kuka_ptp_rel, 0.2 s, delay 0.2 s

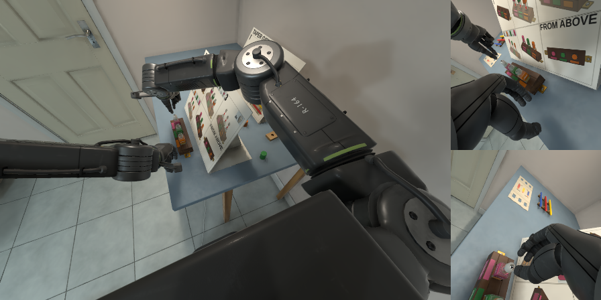R joints 98 6 -112 64 69 -66 82, 665 -13 127, 0 0 -100, 97 -26 0, 13, tips 12 26 105, 20 52 105, 5 52 105, -8 34 54, -18 33 49. L joints 108 30 -122 132 45 -62 98, 423 40 101, 0 0 -100, -94 33 0, 36, tips 13 -15 104, 20 -63 105, 6 -63 105, -8 -34 55, -18 -32 50. Torso joints 719. Base. Camera 122 -27 538, 53 -22 -82, -38 -92 0

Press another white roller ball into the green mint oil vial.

R: PTP_REL {A1 2.40, A2 2.48, A3 0.82, A4 3.94, A5 0.62, A6 -1.70, A7 0.20}
R: GRIP(29.0)
R: SET_thumb({thumb_x -0.1, thumb_y -7.7, thumb_z 0.0})
R: SET_index({index_x 0.0, index_y 7.6, index_z 0.0})
R: SET_middle({middle_x 0.0, middle_y 7.6, middle_z 0.0})
L: PTP_REL {A1 1.13, A2 2.68, A3 -0.62, A4 1.36, A5 0.20, A6 0.71, A7 -1.46}
L: GRIP(35.6)
